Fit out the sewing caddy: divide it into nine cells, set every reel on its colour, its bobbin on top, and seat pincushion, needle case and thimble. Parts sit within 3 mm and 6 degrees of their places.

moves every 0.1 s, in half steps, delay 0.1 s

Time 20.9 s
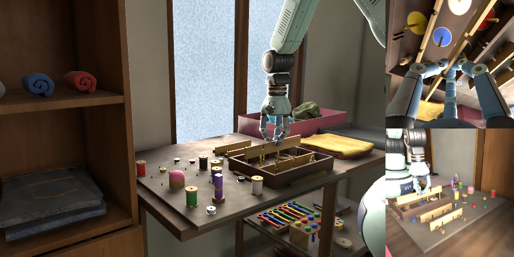C513 R565568489501600498446503584000t500490646i506505645m496505645e584435443

R500510500498500503500
R500512500
R500510500
R503504502
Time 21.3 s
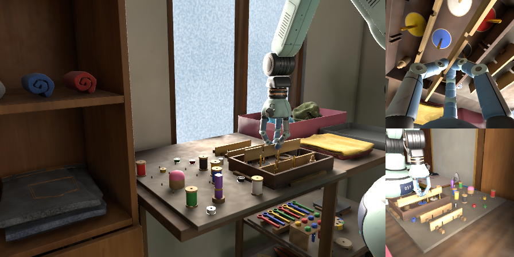C513 R565570489499600496446503584000t500490646i506505645m496505645e583436445

R505502503
R503504502502500497500
R500504500
hold
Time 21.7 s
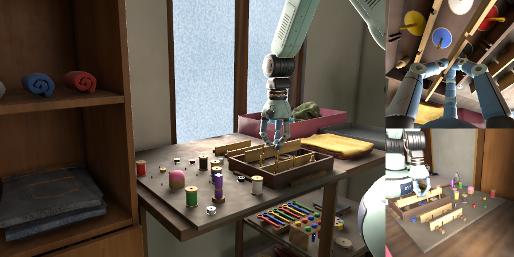C513 R566571490501600497446503584000t500490646i506505645m496505645e583437445

R500504500
R498506499
R498510499501500498500
R500510500
